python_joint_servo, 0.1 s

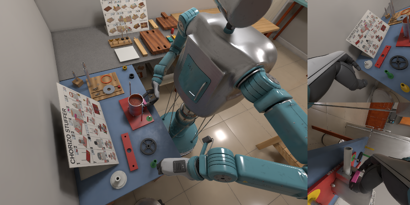R joints -16 29 -28 126 27 -30 -92, 349 -91 76, 87 7 -49, -12 99 -8, 25, tips 16 19 124, 14 72 125, 6 45 63. L joints 115 82 -114 121 80 -49 16, 445 331 262, 0 0 -100, -90 43 0, 20, tips 15 -22 124, 15 -71 125, 7 -43 74. Torso joints 349. Base. Camera 583 363 840, -31 -47 -83, -90 42 10
right.servo_j([-0.287, 0.498, -0.491, 2.206, 0.475, -0.530, -1.598])
right.gripper.move(0.025)
right.move_thumb(0.016, 0.019, 0.124)
right.move_index(0.014, 0.072, 0.125)
right.move_middle(0.006, 0.045, 0.063)
left.servo_j([2.009, 1.437, -1.983, 2.105, 1.399, -0.858, 0.285])
left.gripper.move(0.020)
left.move_thumb(0.015, -0.022, 0.124)
left.move_index(0.015, -0.071, 0.125)
left.move_middle(0.007, -0.043, 0.074)
torso.move(0.349)
base.move(0.000, 0.000, 0.000)

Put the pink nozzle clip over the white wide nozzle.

right.servo_j([-0.285, 0.499, -0.491, 2.203, 0.475, -0.531, -1.598])
right.gripper.move(0.009)
right.move_thumb(0.016, 0.032, 0.122)
right.move_index(0.017, 0.059, 0.123)
right.move_middle(0.006, 0.045, 0.062)
left.move_middle(0.007, -0.044, 0.074)
